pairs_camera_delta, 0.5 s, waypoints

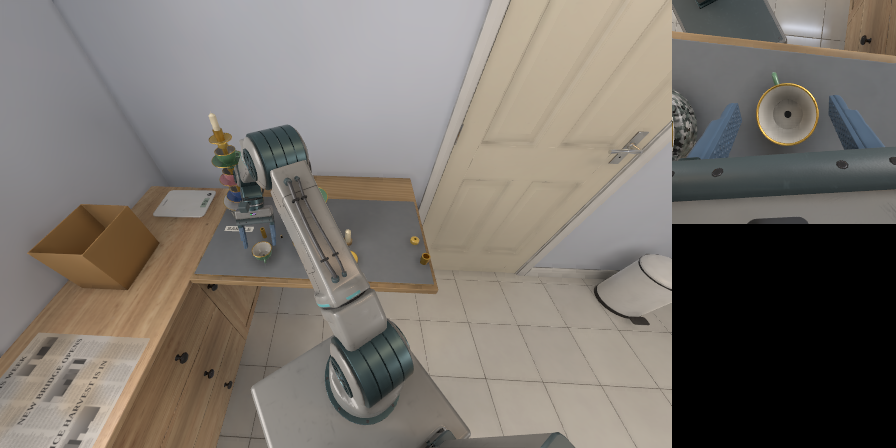R -253 63 816, 7 95 31, -99 11 -11, 82. Base. Head -31 48. Camera 1553, 0 -67 -74

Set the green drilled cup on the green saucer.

position x=-2 y=+20 z=+25 rotation rx=+0.5 ry=-0.5 rz=+0.1 | head pan=+0.1 tilt=+0.0
